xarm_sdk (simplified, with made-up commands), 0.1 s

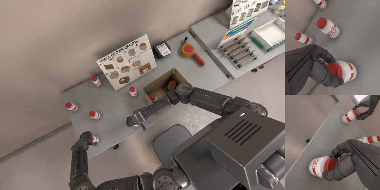R 387 210 90, 6 -23 -97, 27 94 -20, 39, tips 13 13 105, 18 62 106, 3 66 106, -11 60 102, -23 60 92. L 467 525 89, -17 17 -97, -95 22 21, 42, tips 13 -9 105, 17 -63 106, 3 -65 107, -11 -60 102, -23 -61 92. Base. Camera 214 165 1061, 31 -12 -95, -55 -83 -8
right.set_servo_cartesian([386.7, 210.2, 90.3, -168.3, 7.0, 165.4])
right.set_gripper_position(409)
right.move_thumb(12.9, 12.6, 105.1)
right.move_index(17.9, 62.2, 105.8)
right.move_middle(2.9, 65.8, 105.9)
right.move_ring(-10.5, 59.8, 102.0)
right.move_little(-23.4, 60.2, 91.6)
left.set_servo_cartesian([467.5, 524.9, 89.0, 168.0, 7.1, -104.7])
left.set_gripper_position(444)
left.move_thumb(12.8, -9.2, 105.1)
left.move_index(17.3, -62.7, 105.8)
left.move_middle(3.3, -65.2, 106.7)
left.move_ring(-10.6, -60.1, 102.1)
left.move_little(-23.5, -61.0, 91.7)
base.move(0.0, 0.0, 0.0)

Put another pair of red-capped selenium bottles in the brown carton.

right.set_servo_cartesian([386.8, 210.1, 89.5, -168.3, 7.0, 165.3])
right.set_gripper_position(269)
right.move_thumb(12.9, 17.6, 104.1)
right.move_index(18.0, 58.2, 104.8)
right.move_middle(2.9, 60.8, 104.9)
right.move_ring(-10.5, 56.8, 101.9)
right.move_little(-23.4, 59.5, 91.7)
left.set_servo_cartesian([467.4, 525.2, 88.5, 167.9, 7.1, -104.7])
left.set_gripper_position(208)
left.move_thumb(13.8, -32.2, 100.1)
left.move_index(17.2, -54.7, 103.8)
left.move_middle(3.3, -58.2, 103.7)
left.move_ring(-10.6, -59.4, 102.1)
left.move_little(-23.6, -59.9, 91.5)
